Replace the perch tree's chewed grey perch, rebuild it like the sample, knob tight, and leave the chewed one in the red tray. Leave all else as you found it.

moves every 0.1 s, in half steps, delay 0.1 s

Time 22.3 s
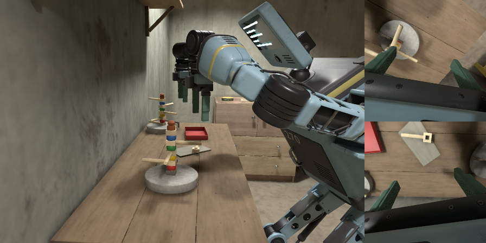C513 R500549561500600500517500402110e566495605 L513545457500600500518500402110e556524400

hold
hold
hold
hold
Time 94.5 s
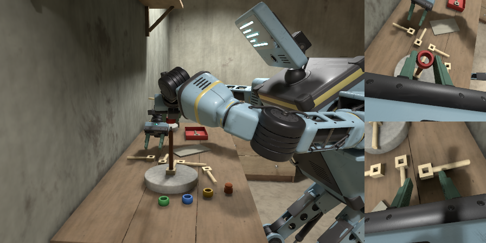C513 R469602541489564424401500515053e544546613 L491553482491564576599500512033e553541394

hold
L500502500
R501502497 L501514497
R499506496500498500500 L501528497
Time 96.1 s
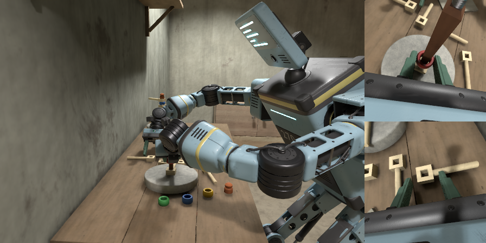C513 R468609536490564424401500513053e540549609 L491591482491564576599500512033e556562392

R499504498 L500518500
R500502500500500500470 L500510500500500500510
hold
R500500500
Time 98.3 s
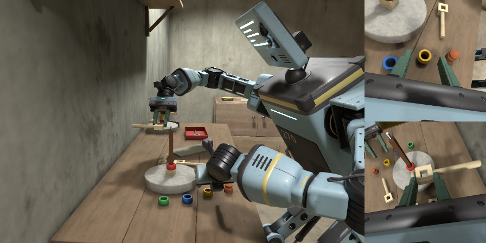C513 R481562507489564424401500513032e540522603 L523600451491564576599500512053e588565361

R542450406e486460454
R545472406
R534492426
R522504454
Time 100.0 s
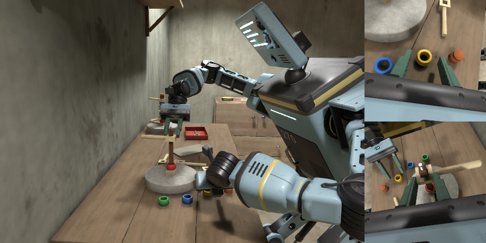C513 R492574483489564424401500514032e533520591 L522605455491564576599500512053e586567363

R500578500 L500514510
R500566500 L500514507
R500552500 L499512506
R500538500 L499508506500500500494
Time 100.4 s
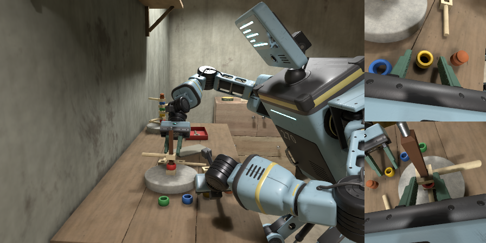C513 R492589483489564424401500514032e531527590 L522608457491564576599500512053e585569364

R500520500 L499504503
R500508500502500499510 L500502500500500500476
R500502500502500499509 L500500500
hold
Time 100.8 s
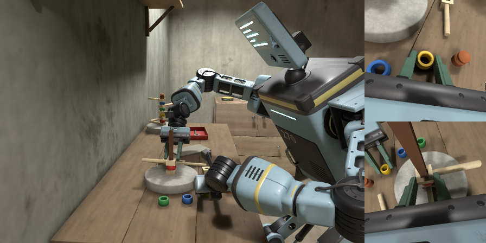C513 R492592483490565424401500514041e530528589 L522609457491564576599500512034e584569364

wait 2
R500498500 L500498500
R501494504500500500512 L500492500
R503482529 L500472500
R512472557498498501500 L498448501e494472495
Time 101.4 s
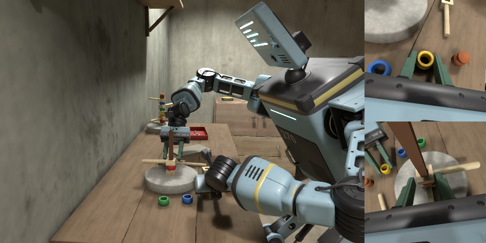C513 R493591484490565425401500514050e531527592 L522607457491564576599500512034e584568364

R536476567498490501500 L489426512
R561494565500480500500 L479412522
R582514560500474500500 L465400531
R599534553500472500500e543542567 L457394536
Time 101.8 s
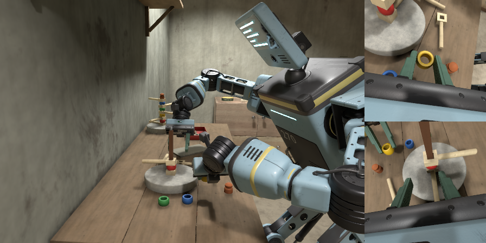C513 R502588498496564424400500504053e540531608 L519591460491564576599500512034e578560366

R604548543500470500500 L452394540
R593554531502472499500 L450396541
R567552513502480499500 L447402543
R535538498500486500500 L442404547
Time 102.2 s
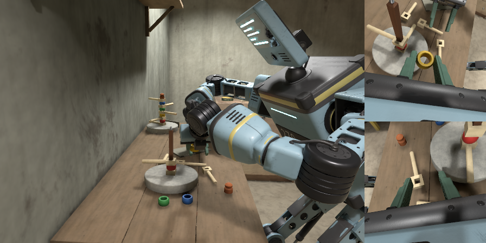C513 R521597506511565424401500486053e546538615 L510570468491564576599499512034e568552374

R515522497 L437422550
L434444549
L445476540
L460500527
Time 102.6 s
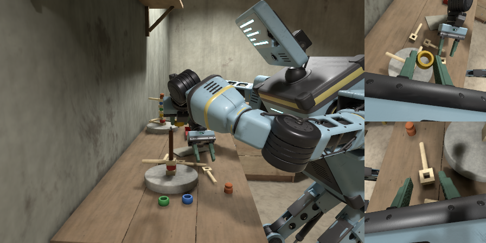C513 R526602506515564425402500480053e545540615 L495552479492564576599499511034e554542392

L479508512
hold
L500500500
hold
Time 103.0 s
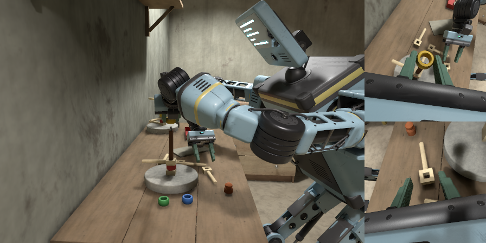C513 R526602506515565425402500480053e545540615 L491553482491564576599500512034e553542394

L500504500
R499504496 L500514500498500501500
R500508493 L500526500
R502512492 L500534500
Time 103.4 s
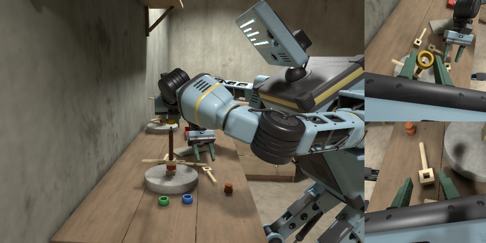C513 R526602505515564425402500480053e544540614 L491555482491564576599500512034e553544394

R502512492 L499540498
R500512490502500499500 L500552500
R502514489 L500568500
R502514489 L500574500
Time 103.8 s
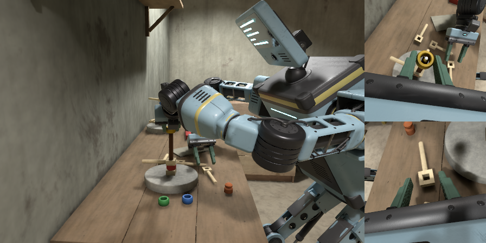C513 R526605503516565426402500480053e542541612 L491565482491564576599500512033e554550393

R500514490 L500574500
R500514490501500502500 L501566502
R502512492 L500558500
R501508494 L500544500
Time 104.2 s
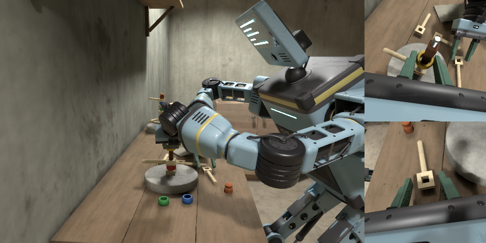C513 R526608501515565426402500480053e540541609 L491581482491564576599500512033e555558392

R501508494500500500492 L502532499
L500518500
R499502498500500500477 L500508500500500500510
L500502500
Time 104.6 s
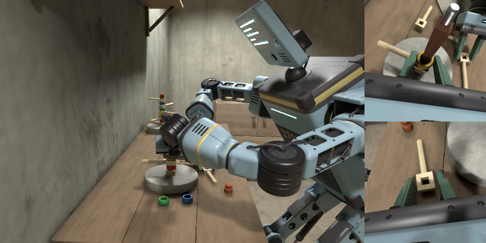C513 R527609500515565426402500480038e539541608 L491587482491564576599500512033e555561392

R500500500
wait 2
R500498500 L500498500
R500492500 L499494496500500500509
R500472500 L503482472
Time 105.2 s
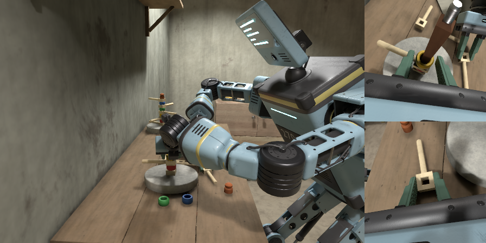C513 R527609500515565426402500480032e540541608 L491587482491565576599500512044e556560392

R499448498497502499500 L506472441
R488426489497506499500 L502480411
R472412480499512498500 L496498394e532496451
R459402472500516500500 L489522384e535502455
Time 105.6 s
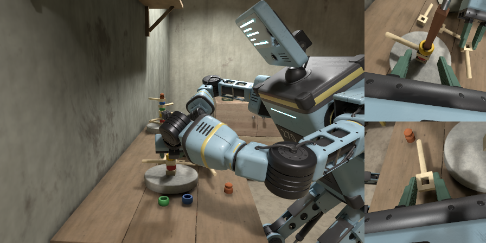C513 R525596499513565425401500483032e541533609 L491582467490565576599501512052e561559383

R452398465500518500500 L486542384
R448396463500518500500 L486558391
R446396464500518500500e494450470 L485566406
R444396463498518501500e494454466 L488560443
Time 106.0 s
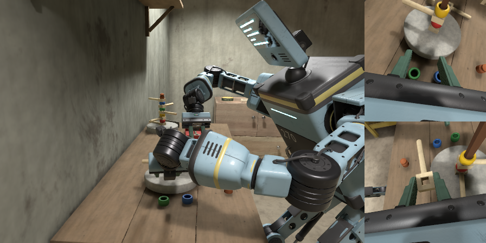C513 R514574491503565424400500496032e540521603 L489592443491564576599500512052e567563377

R441402463498518501500e494450458 L491548480
R431422462500516500500e488458450 L496526498500500500500
R426446463500514500500
R438476470498512501500
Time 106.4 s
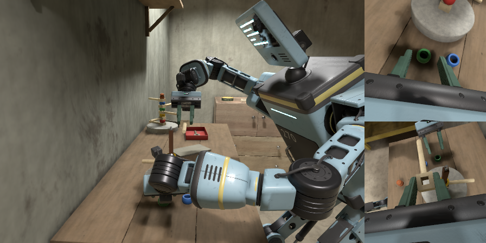C513 R500555483494565424400500509032e537512593 L487600438491564576599500512052e567566378

R457498479498508501500 L500500500
R476506490
R492504496500502500500
hold
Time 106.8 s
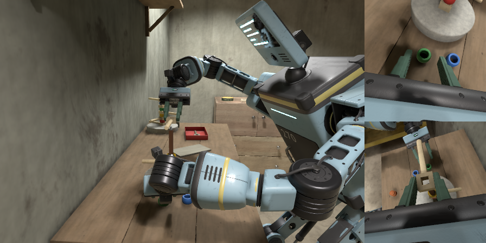C513 R492554479490564424401500513032e535512588 L487601438491564576599500512052e567566378

R501500502 L500500500
hold
hold
R500512500 L498504504
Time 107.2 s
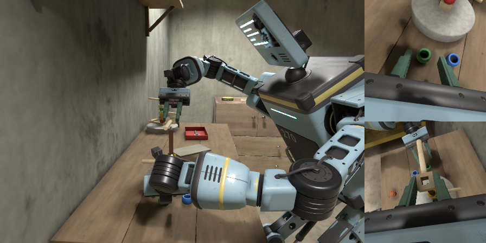C513 R492554479489564424401500514032e535512588 L487601438491564576599500512052e567566378

R500526500 L498510508
R500538500 L500516510
R500544500 L498518511
R500562500 L499518513
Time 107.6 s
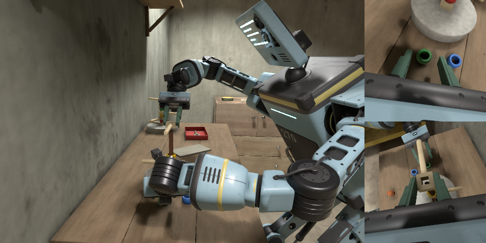C513 R492560479489564424401500514032e534515588 L487603439491564576599500512052e566567379

R500576500 L499518513
R500576500 L499518513
R500566500 L498516511
R500552500 L500512510
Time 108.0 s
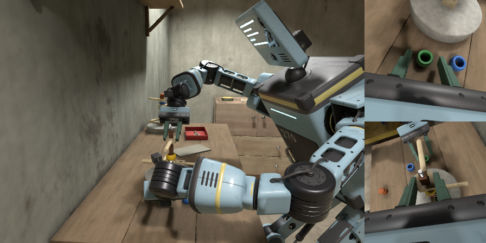C513 R492576479490564424401500514032e531521588 L487607442491564576599500512052e566569381

R500538500 L499508506500500500495
R500522500 L499506503
R500510500500500500510 L500504500500500500478
R500502500500500500508
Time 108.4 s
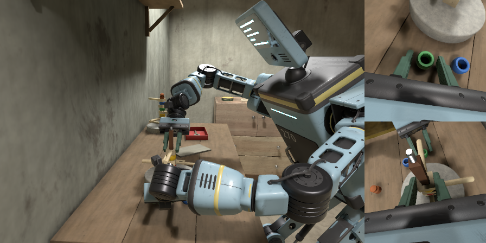C513 R492583479490564424401500514032e530524587 L486609443491564576599500512041e566570382

L500500500
hold
hold
R500498500 L500498500
R501494504500500500513 L500492500
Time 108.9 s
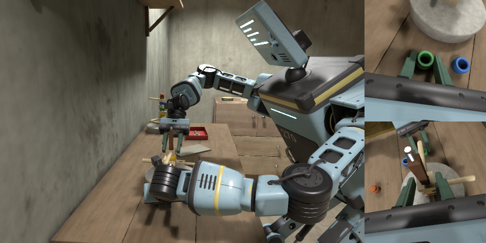C513 R492583479490564424401500514040e530524587 L486609443491564576599500512033e566570382

R505482528 L500470500
R509472556 L500446500
R515482579 L503418505
R517502590 L505396511
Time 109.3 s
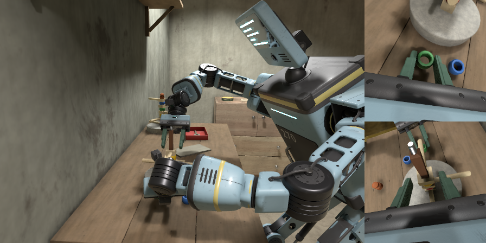C513 R493579487489564424401500514053e536523597 L486600443491564576599500512033e565565380

R521524599e547536584 L504380517
R525538604e556544585 L506372523
R523548605e560548580 L508370533e485434506
R521552602e563546571 L510376544
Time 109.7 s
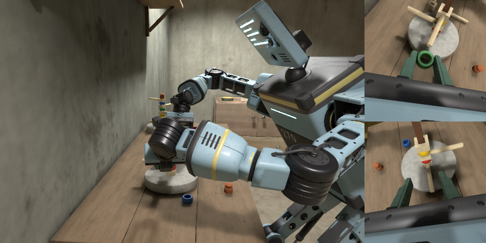C513 R498585509489564424401500514053e547531616 L488574448491564576599500512033e563553380

R519560591e557546558 L509390566
R516566576 L508414589
R509556545 L507446609
R505546514 L507490616
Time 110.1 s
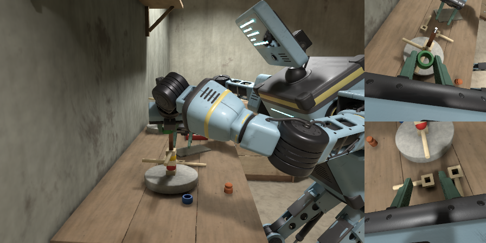C513 R501597528489564424401500514053e557540625 L490552464491564576599500512033e557542388

R499522498 L505506593
R498506497 L506510562
L503506529
hold
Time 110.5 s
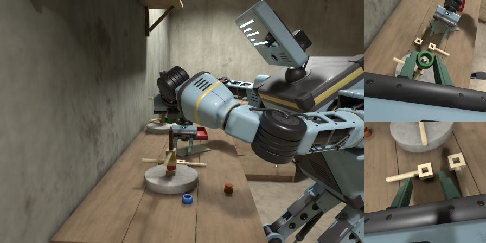C513 R502602528490564424401500514053e556541624 L491553482491564576599500512033e553542395

R500500500
hold
hold
hold
R499504496 L501516497
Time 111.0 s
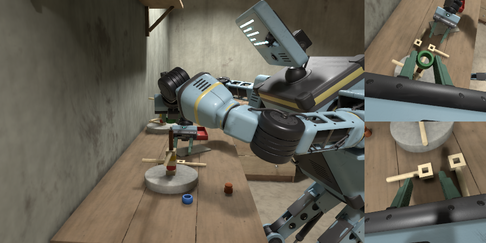C513 R502602528489564424401500514053e556541624 L491553482491564576599500512033e553542395

R497510492 L501530497
R498514489 L500536500
R499516488 L500536500
R498518487 L500550500
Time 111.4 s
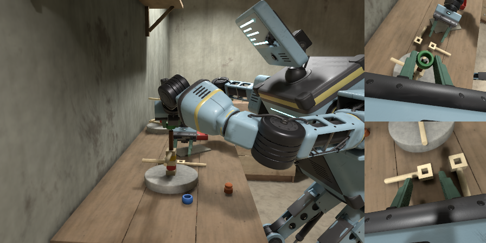C513 R501604526489564424401500514053e554541623 L491560482491564576599500512033e553546393

R497518488 L500562500
R497516488 L500564500
R499516488 L500556500
R499512491 L502542499
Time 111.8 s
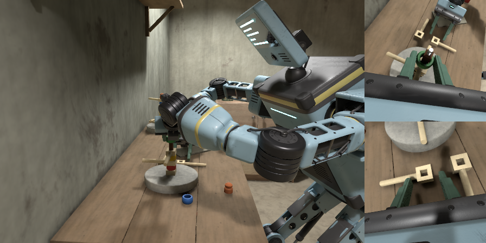C513 R501608523490564424401500514053e551542621 L491573482491564576599500512033e554554392

R498508494498500501491 L500530500e504506495
R499504496 L500518500e502498496
R499504498500500500476 L500508500500500500510e500502500
R500500500
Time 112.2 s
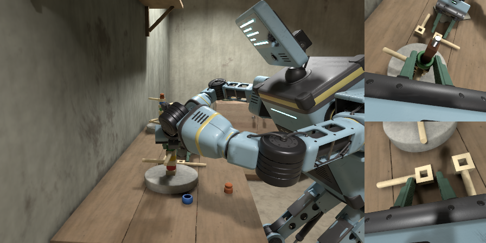C513 R501609522489564424401500514033e550543620 L491578482491564576599500512033e555555392

hold
R500500500
hold
R500498500 L500498500
R500492500 L499494496500500500509
R500472500 L503482472
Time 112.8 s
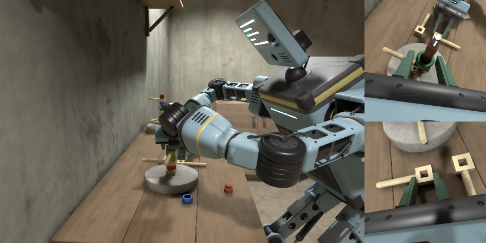C513 R501609522489564424401500514032e551542620 L491577482491564576599500512050e555555392

R501450497 L508470441
R498426482 L520476419
R495412467 L529492408
R489402452 L533512403499500498500
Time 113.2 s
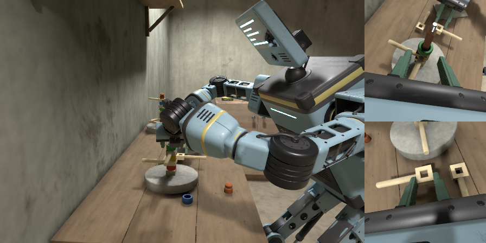C513 R500599521489564424401500514032e551538620 L493573471491564576599500512052e559553385

R488396443e477452470 L535532401
R486394437 L532558413
R485396435500500500500 L530578426
R485400432 L527592443
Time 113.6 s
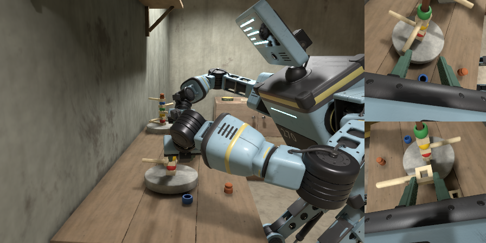C513 R497574507490564424401500514032e545524611 L501582448491564576599500512052e574560370

R484404431 L522588458
R484420424 L516570477500500500500
R483444422 L507546493
R487474434 L503524501
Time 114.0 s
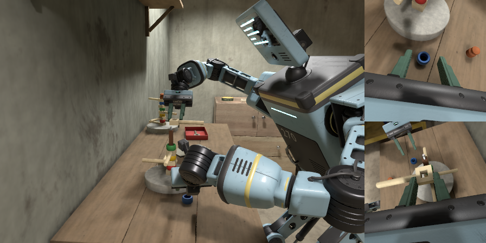C513 R494555491490564424401500514032e539513597 L506599441491564576599500512052e580566367

R490498453
R494506477
hold
R500502500
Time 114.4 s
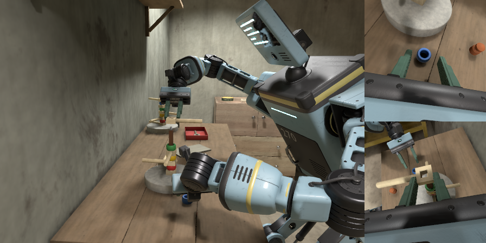C513 R492554483490564424401500514032e537511592 L506601441491564576599500512052e581566367

R500502500
hold
hold
R500512500 L499506506
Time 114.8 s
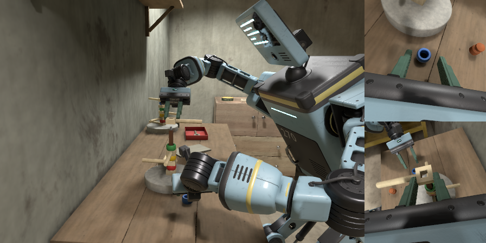C513 R492554483489564424401500514032e537512591 L506600441491564576599500512052e580566367

R500526500 L497514509
R500536500 L497522514
R498542501e492522503 L498524516e493504505
R498552501e491526501 L498522516
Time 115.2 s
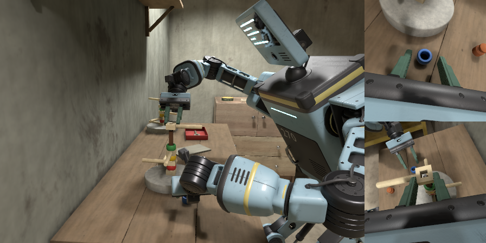C513 R492561483489564424401500514032e535515592 L505605444491564576599500512052e579568368

R500558500e490526500 L497520514
R500550500e492520498 L499518513
R500538500e493514497 L498512508500500500495
R500522500e496512501 L499508506
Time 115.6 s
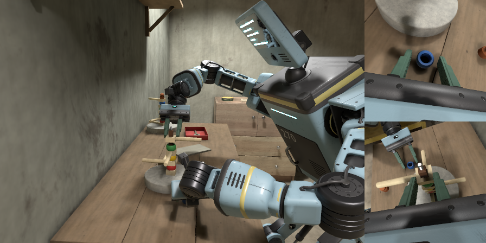C513 R492572483490564424401500514032e534519591 L505608446491564576599500512052e578570369

R500510500500500500510 L499502503500500500474
R500504500500500500509
hold
hold
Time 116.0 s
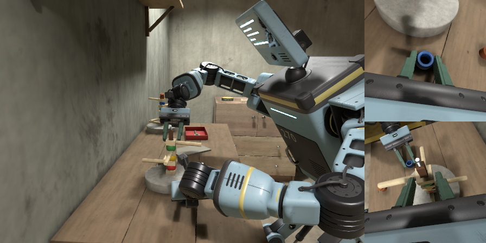C513 R492574483490564424401500514041e533520591 L505609446491564576599500512033e578570370

hold
R500498500
R502492506500500500512 L500494500
R505480528 L500472500
R507472556 L499448503
R502486578 L496426515
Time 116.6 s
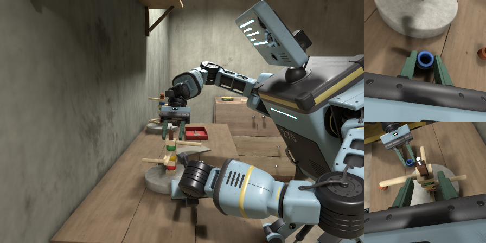C513 R493571487489564424401500514053e536520597 L505605446491564576599500512033e578567369

R494512587 L490412528
R484540591 L484402545
R475560592 L483396553
R471574590 L480394560e455446530
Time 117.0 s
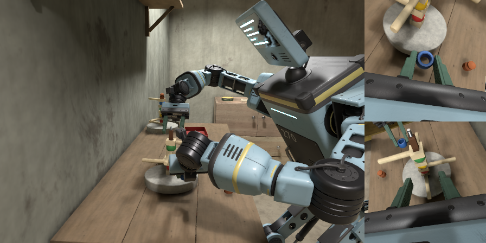C513 R491575506489564424401500514053e543528610 L502585454491564576599500512033e571559373

R471582582 L478396561
R471586571 L477398562
R472584555500502500500 L475402563
R480568531 L470420566
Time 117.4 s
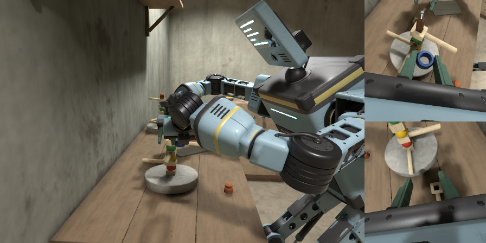C513 R484593523489564424401500514053e546539615 L498562467491564576599499512033e560547382

R487548509 L470444566
R494524499 L475476556
L482500541
L490506521
